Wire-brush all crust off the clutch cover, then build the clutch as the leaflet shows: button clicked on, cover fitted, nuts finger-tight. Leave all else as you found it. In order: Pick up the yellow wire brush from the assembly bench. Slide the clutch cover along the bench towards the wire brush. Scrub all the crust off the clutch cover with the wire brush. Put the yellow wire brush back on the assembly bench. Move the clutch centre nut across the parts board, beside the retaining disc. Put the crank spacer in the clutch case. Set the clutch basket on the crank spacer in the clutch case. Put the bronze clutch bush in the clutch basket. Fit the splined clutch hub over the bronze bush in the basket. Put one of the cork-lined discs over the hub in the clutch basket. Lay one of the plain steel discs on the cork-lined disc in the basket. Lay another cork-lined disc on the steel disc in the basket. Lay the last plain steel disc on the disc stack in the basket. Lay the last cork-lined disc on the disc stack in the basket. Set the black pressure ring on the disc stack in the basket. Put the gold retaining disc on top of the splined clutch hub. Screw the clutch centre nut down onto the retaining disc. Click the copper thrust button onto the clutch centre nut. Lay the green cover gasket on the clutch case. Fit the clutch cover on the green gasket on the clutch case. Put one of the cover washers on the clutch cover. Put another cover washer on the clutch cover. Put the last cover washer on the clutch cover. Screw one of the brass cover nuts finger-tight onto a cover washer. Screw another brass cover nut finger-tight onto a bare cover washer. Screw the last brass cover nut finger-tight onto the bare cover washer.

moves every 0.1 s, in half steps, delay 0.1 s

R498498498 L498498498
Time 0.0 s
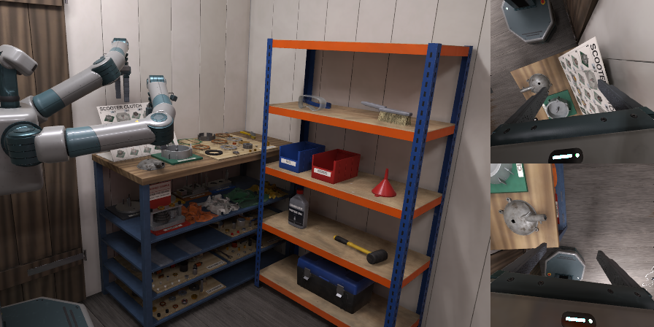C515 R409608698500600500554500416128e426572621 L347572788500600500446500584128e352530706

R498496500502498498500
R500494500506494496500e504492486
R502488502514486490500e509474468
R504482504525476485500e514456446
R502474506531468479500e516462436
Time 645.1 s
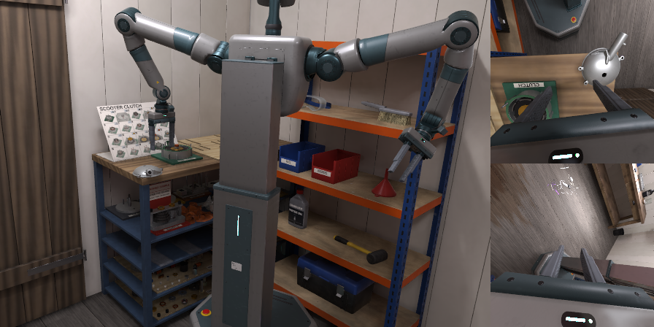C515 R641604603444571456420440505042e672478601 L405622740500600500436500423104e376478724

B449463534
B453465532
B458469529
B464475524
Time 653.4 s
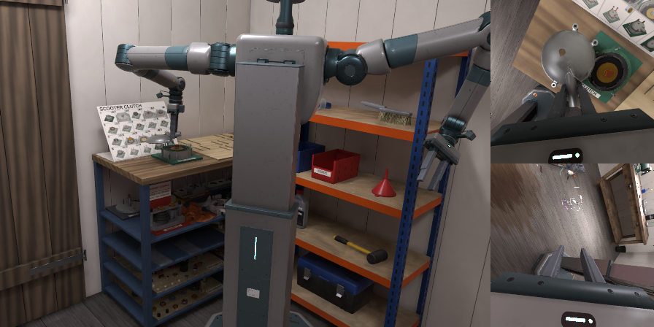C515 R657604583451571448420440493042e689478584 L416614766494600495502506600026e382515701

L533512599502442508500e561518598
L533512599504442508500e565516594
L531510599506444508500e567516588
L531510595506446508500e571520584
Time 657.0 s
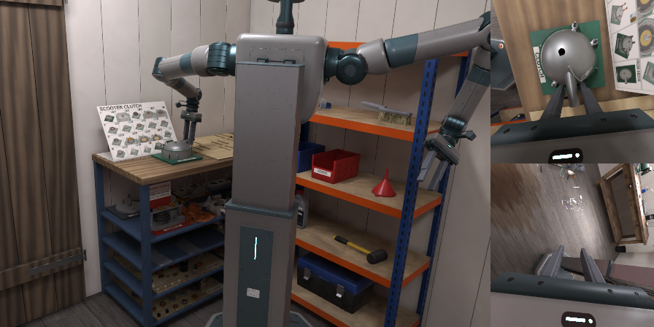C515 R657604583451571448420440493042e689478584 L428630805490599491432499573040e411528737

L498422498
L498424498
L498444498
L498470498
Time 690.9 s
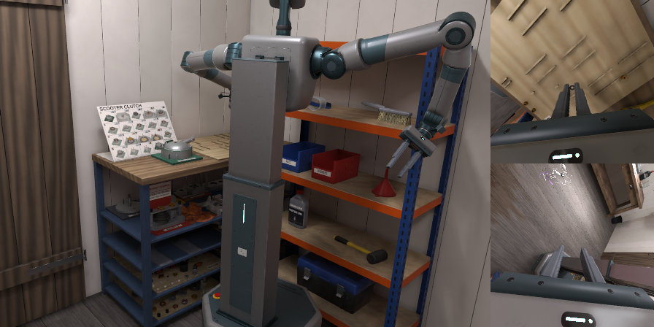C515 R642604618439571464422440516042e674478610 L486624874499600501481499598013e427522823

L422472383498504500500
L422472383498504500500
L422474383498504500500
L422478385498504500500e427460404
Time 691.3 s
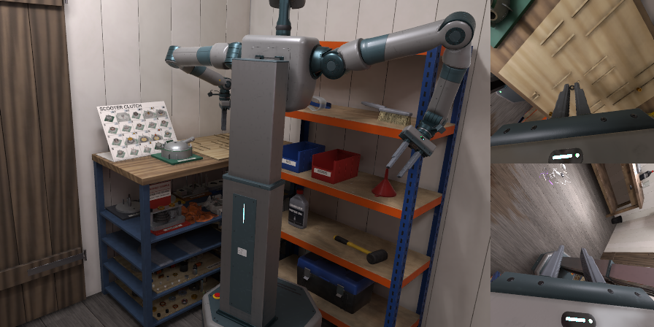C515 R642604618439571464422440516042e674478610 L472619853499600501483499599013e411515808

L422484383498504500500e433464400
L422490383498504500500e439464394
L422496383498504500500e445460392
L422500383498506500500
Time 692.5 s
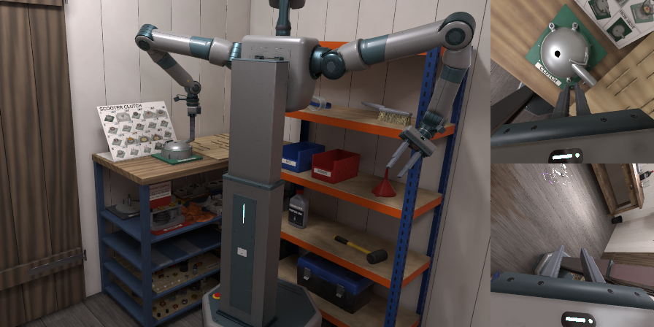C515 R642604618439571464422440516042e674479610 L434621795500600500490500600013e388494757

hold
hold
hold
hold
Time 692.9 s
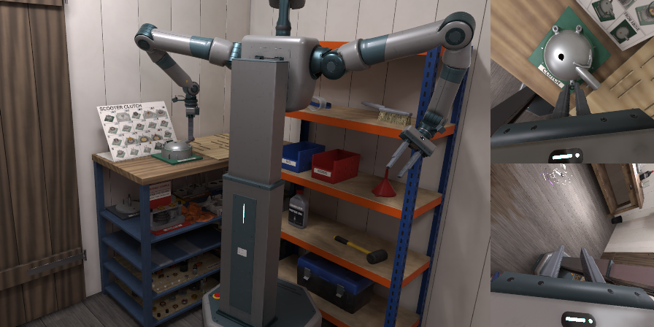C515 R642604618439571464422440516042e674479610 L433621794499600500491500600013e388494756

hold
L500506500
L500512500
L500524500
L500530500
L500534498
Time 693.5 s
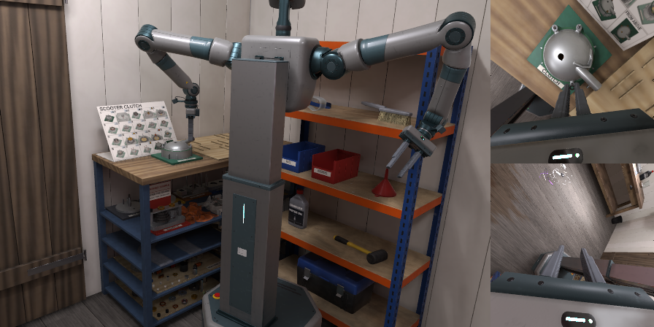C515 R642604618439571464422440516042e674479610 L433623794499600500491500600013e388495757

L500530500
L500524500
L500516498
hold
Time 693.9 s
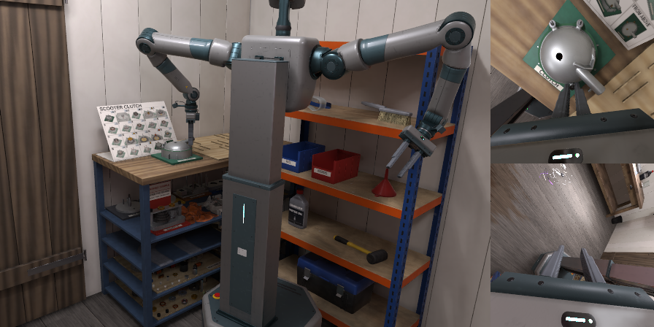C515 R642604618439571464422440516042e674478610 L433629794500600500491500600013e388498761

hold
L498500500
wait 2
L500498500500500500514
L500498500500500500505
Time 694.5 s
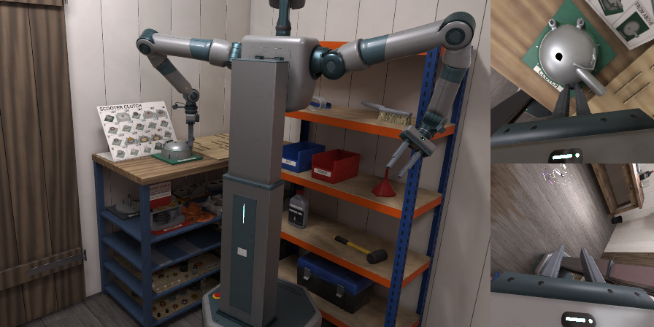C515 R642604618439571464422440516042e674479610 L433630794499600500491500600013e389499761

hold
hold
hold
L498488500
L500474500
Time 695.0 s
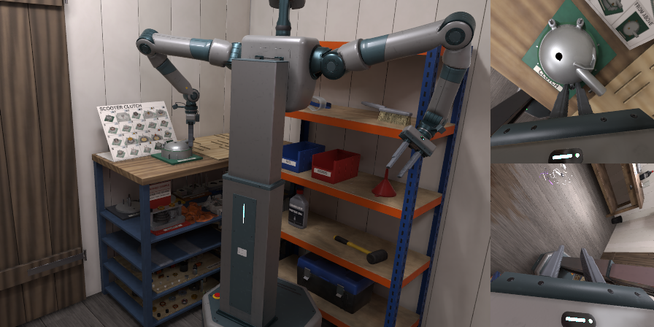C515 R642604618439571464422440516042e674479610 L433630794499600500491500600018e389499761

L502450504
L510432510500500500509
L523426535500502500500
L538432559500504498500
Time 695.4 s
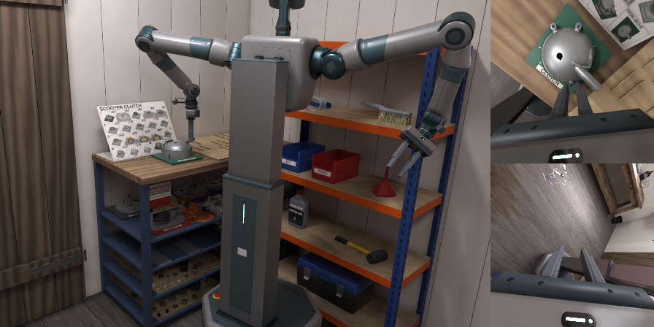C515 R642604618439571464422440516042e674479610 L434622795499600500490500600020e388495757

L553442584500510500500
L565450600500516500500
L566462612500526500500
L562470620500532500500
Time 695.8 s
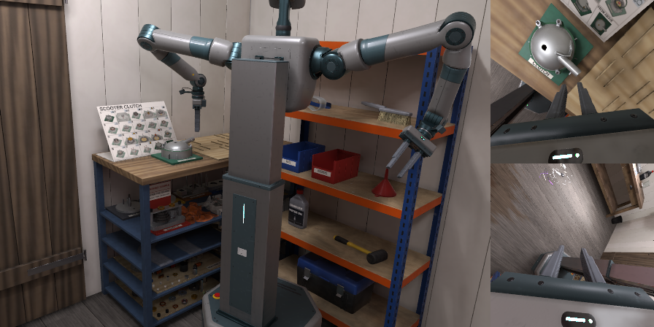C515 R642604618439571464422440516042e674479610 L442611808499600500496500600027e390494764

L554478624500534498500e529546593
L550484628500536498500e533546593
L546486630502536500500e539548591
L546488630502536500500
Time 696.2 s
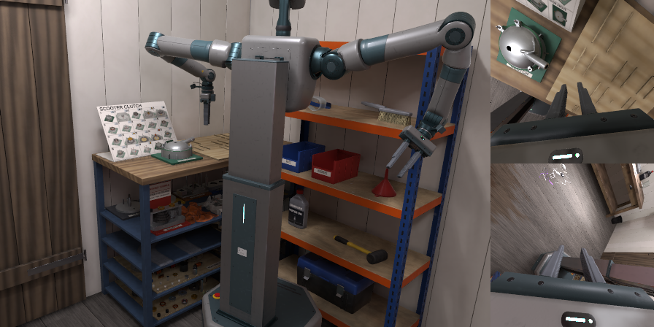C515 R642604618439571464422440516042e674479610 L453607831500600499517501599027e395502782

L546488628502534500500
L546486628502534500500
L546488628502534500500
L546488628502536500500
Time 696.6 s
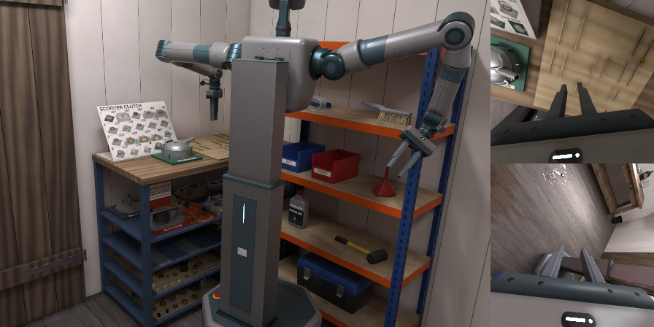C515 R642604618439571464422440516042e673479610 L461605855500600499538501592027e404510799

L546486630502536500500e575530588
L546486630502536500500
L546486630504534502500
L544488627504534502500
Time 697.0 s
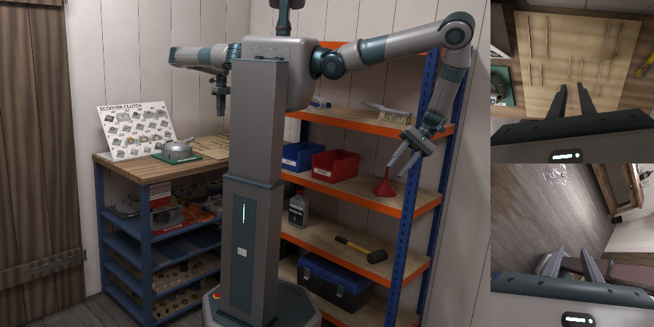C515 R642604618439571464422440516042e674478610 L469602879501600499558501581027e417516815

L544488627504534502500
L544486629504532500500
L542488625504526500500
L538488615504518502500
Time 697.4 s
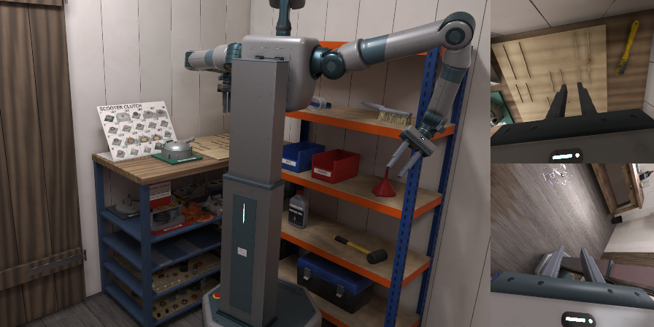C515 R642604618439571464422440516042e674478610 L478600902501600499574500567027e436521830

L529490589504510502500
L518492559
L507494530
hold
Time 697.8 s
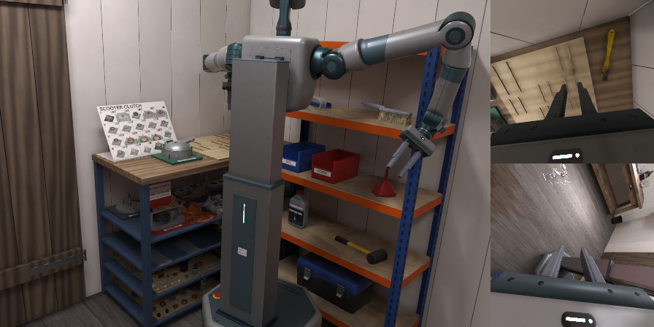C515 R642604619439570464422440516042e674478610 L484599920501600499580500560027e458523840

L496498502502500502500
hold
hold
L498500500
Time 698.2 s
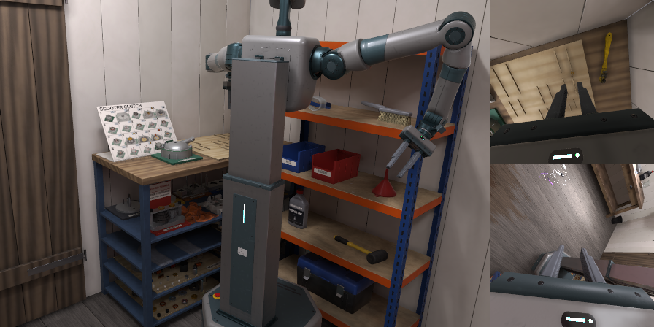C515 R642604618439571464422440516042e674478610 L484599921500600500580500560027e460523840

R500506498e500510500 L498506498e504504502
R498518498e500522500 L498518498e502516502
R498534498e500536500 L498532496e502532500
R498548498e502550500 L498544498e504548500
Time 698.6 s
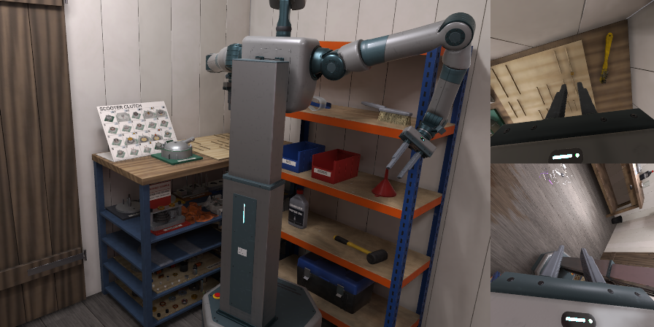C515 R642605618439571464422440516042e674480610 L484600922500600500580500560027e460524841

R500560498e506560500 L498558498e506556500
R498560498e506562500 L498560498e508556502
R498554498e504556500 L500554498e506552502
R498548498e502550500 L500546498e504550502
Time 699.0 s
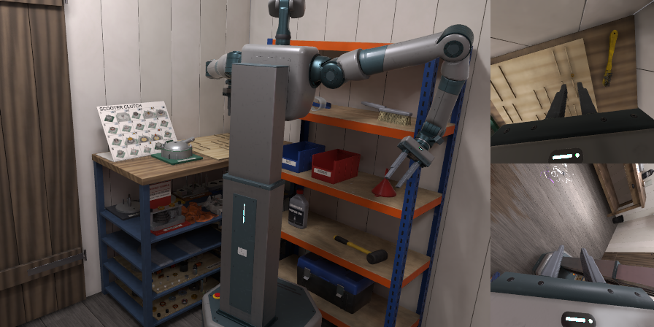C515 R642615618439570464422440516042e674490610 L484610922500600500580500560027e460533840

R498548498e500550500 L500546498e504550502
R500546498e500550500 L498546498e504550502
R500550500e500552500 L498550498e506552502
R500550500e500554500 L498550498e504554502
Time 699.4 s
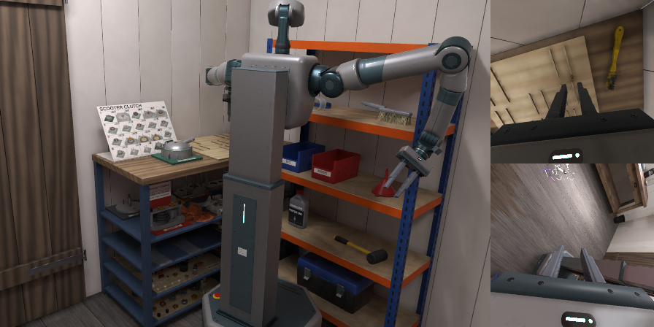C515 R642624618439570464422440516042e674499610 L484619922500600500580500560027e460542840

R498554498e502556500 L500550498e504554502
R498550498e500552500 L500548498e504552502
R498548498e500550500 L498546498e504552502
R498542498e498544500 L498540498e504548502
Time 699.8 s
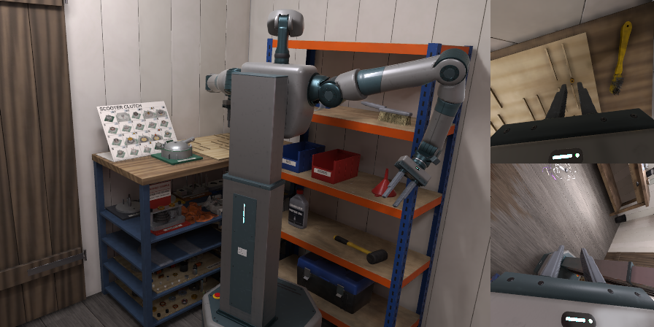C515 R642634618439570464422440516042e674508610 L484629922500600500580500560027e460552841

R500530498e496534500 L498530498e502538502
Le504520502
R500504500
hold
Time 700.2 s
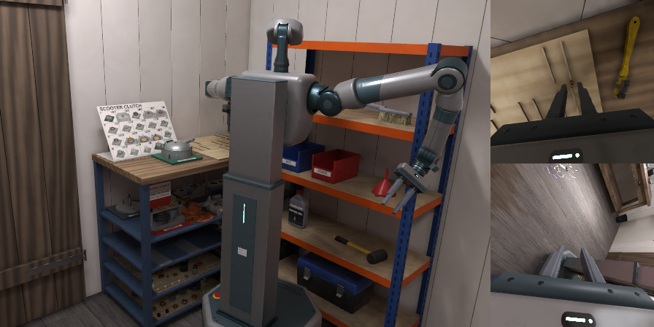C515 R642640618439570464422440516042e673515610 L484635922500600500580500560027e460558841

R498502498
hold
hold
L500510498
L500524498
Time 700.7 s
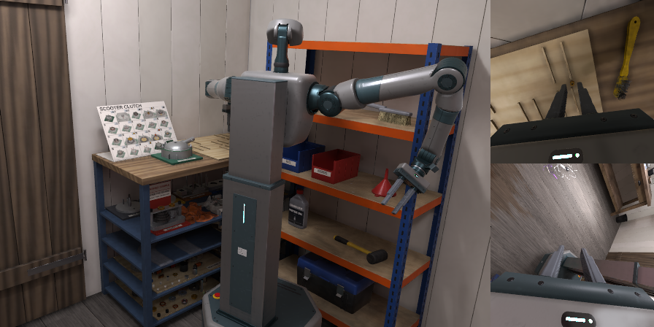C515 R642640618439571464422440516042e674515610 L484635922500600500580500560027e460558841

L500538498500502498500
L500542498
L500534498
L498520498
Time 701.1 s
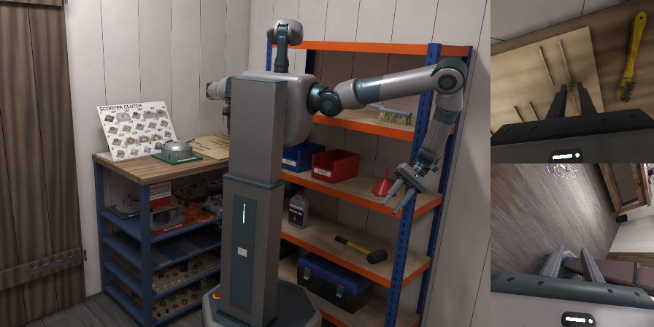C515 R642640618439571464422440516042e674515610 L484641922500600500580500560027e461561841

L498508498
hold
hold
hold
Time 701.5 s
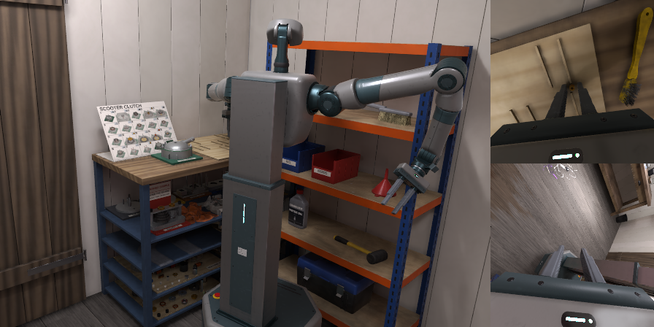C515 R642640618439571464422440516042e674515610 L484644922500600500580500559027e462563841

L500498498500500500473
hold
hold
L498498498
hold
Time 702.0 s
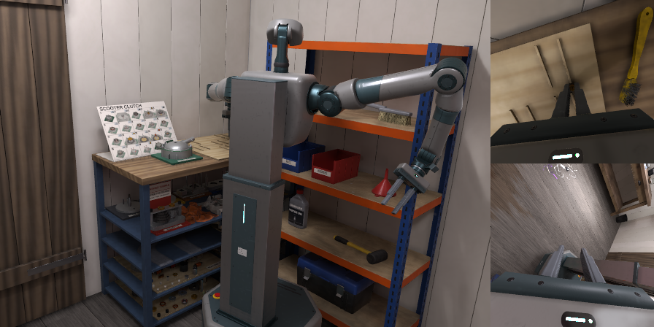C515 R642640618439571464422440516042e674515610 L484644922500600500580500559012e462563841

hold
L498488498
L498476496
L493456482
L483438465500496500500
L470422439500484500500
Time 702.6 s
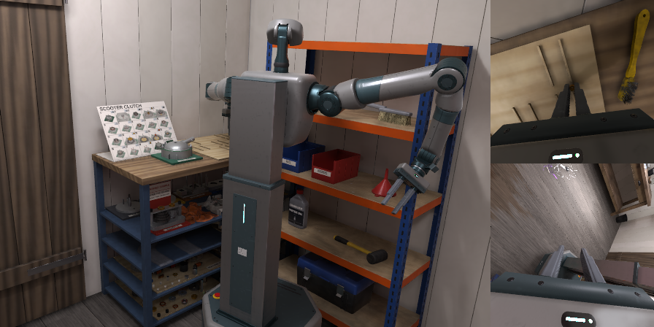C515 R642640618439570464422440516042e674515610 L484641921500600500580500559012e459561840

L459418415500470500500
L451422396500452498500
L448432384498438498500
L446448378496428498500
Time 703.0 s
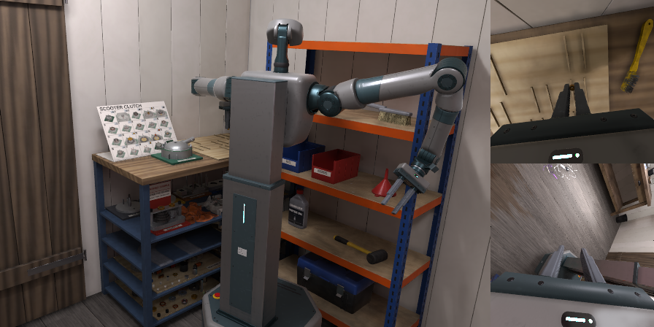C515 R642640618439571464422440516042e674515610 L478627908499600502570499572012e438554831

L444462374496424498500
L440472370496422498500
L440474368496422500500
L442474372496426500500
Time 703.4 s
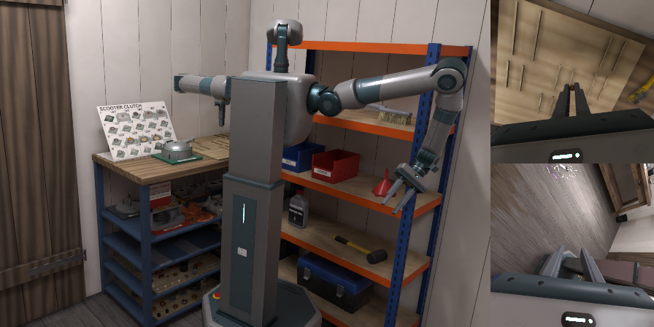C515 R642640618439571464422440516042e674515610 L468619885500600502530498595012e418550816

L446476380498430498500
L457482407498446498500
L470488435498462500500
L485492465496480500500
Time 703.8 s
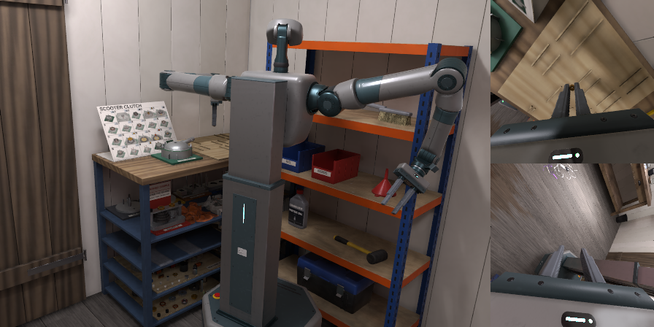C515 R642640618439571464422440516042e674515610 L458615864500600502487498599012e404545798

hold
L498498496
hold
hold
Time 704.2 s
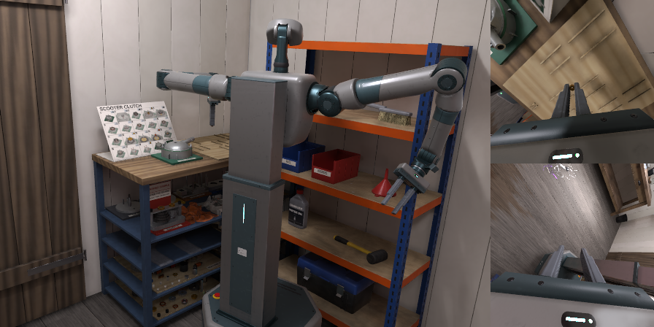C515 R642640618439571464422440516042e674515610 L457614860500600500479500598012e402544796

hold
hold
B496500502
B486501509
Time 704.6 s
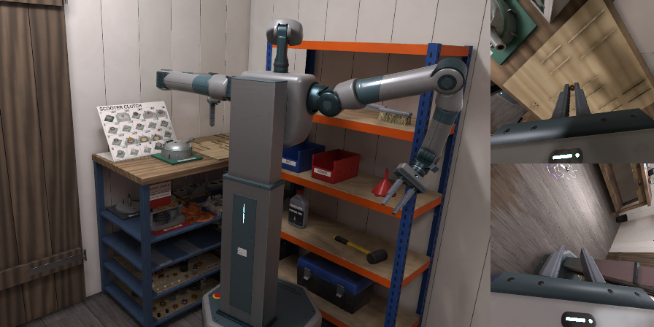C515 R642640618439571464422440516042e674515610 L457614860500600500479500598012e402544796

B472501518
B459502526
B449502532
B442502535
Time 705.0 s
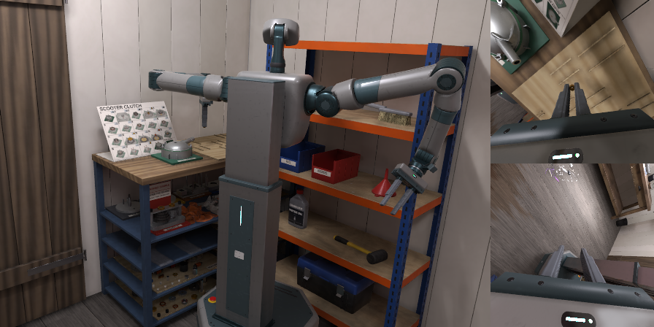C515 R640640616440570461421440512042e671514608 L442614848499600499474500597012e390544780

B441501537
B445501535
B452501531
B462502524
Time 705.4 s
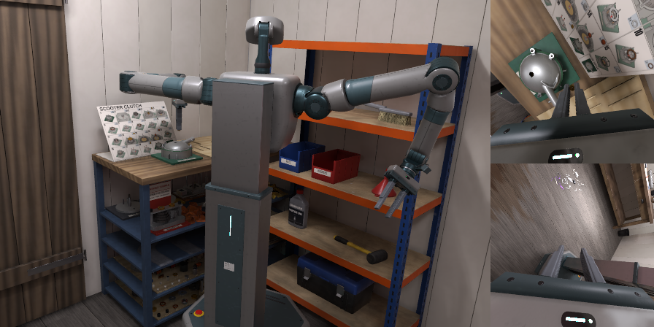C515 R632640606445571455420440504042e665515603 L411614815500600500464500593012e367544744

B475501516
B490500507
hold
hold
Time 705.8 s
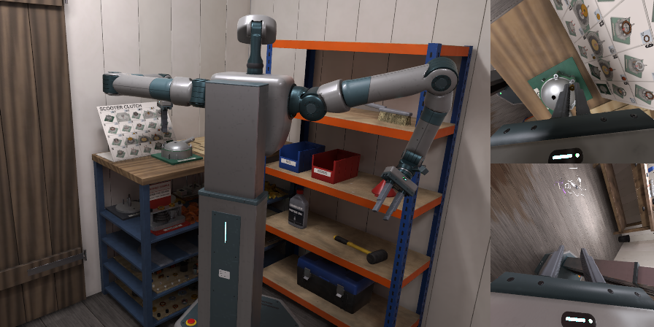C515 R629640601448571453420440499042e662515601 L397614799500600501459500591012e358544726

hold
hold
hold
hold
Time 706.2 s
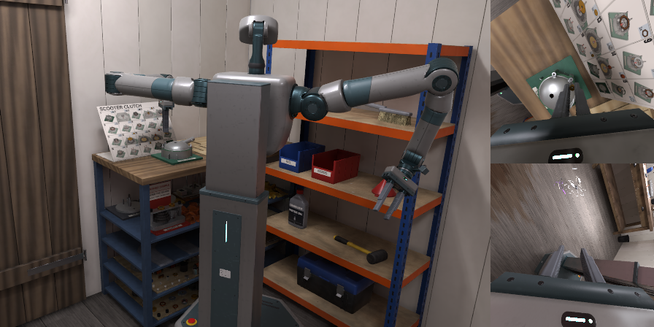C515 R630640603447570452420440500042e663515601 L399614801500600500459500591012e358544726

hold
hold
hold
hold
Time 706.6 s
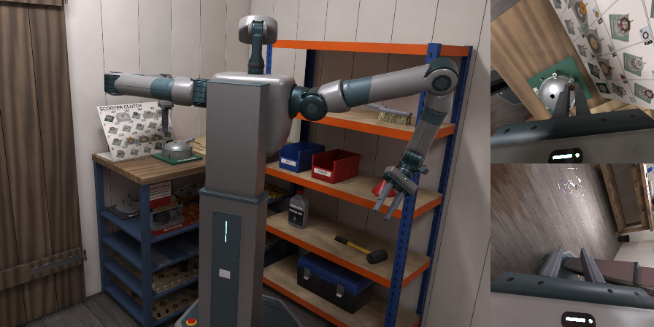C515 R630640602447571452420440500042e662515601 L398614801500600500459500591012e358544726

hold
L498504498
L500512498
L498528496
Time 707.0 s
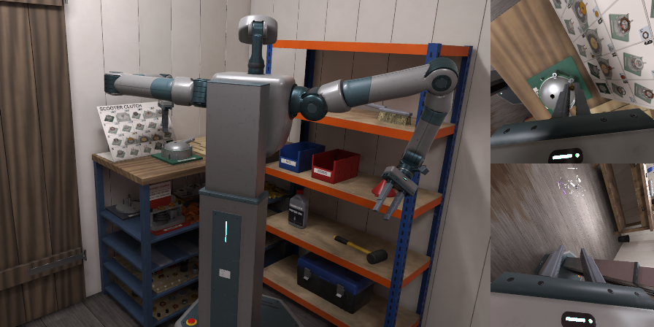C515 R630640602447571452420440500042e662515601 L398614801500600500459500591012e358544726

L498538496
L498544494
L498544494
L498538496
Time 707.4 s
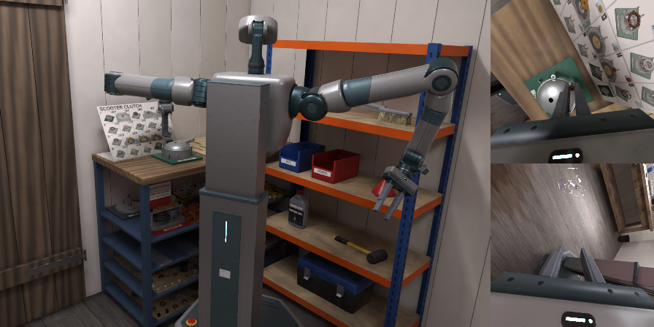C515 R630640602447571452420440500042e663515601 L398621800500600500459500591012e358545726

L498530496
L500518498
L500510498
hold
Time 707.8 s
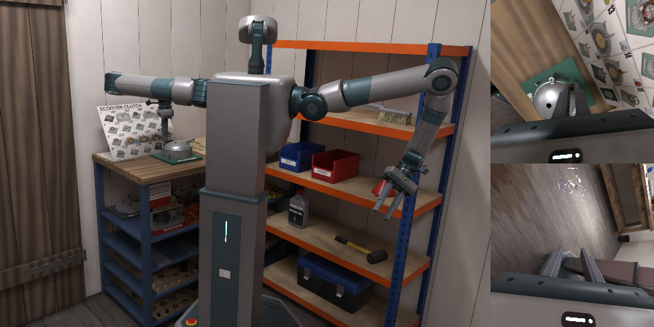C515 R630640602447571452420440500042e663515601 L398627800500600500459500591012e358545727

hold
hold
L498500498500546500500
L498500498500592500500
